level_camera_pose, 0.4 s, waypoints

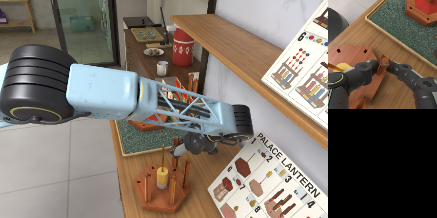R 70 590 628, -48 74 46, 63 -7 77, 7, tips 0 -16 174, 30 94 177, 0 14 176, -30 95 176. Base. Camera 1533, 2 57 82, 100 -3 0
R517647407452574546563493577007t500500500i500500500m500500500r500500500 B500500500

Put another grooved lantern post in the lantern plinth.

R518648407452575546562493578000t500523489m500463478
